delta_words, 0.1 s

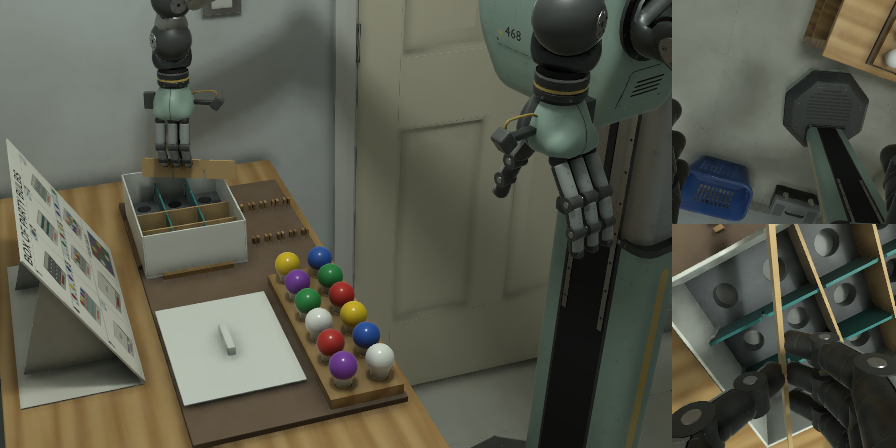R -305 858 1703, -1 99 -12, -4 -12 -99, 0, tips 0 -8 144, 23 7 146, 0 7 146, -23 7 146. L 247 567 990, 1 100 0, -55 0 84, 126, tips 0 76 145, 23 -74 147, 0 -74 147, -23 -74 147. Base. Camera 1014, 0 51 86, 100 0 0

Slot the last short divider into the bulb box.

R left 22 near 2 ccw 7 open 1t500522488i500489495m500488495r500489495 L right 0 B500500500
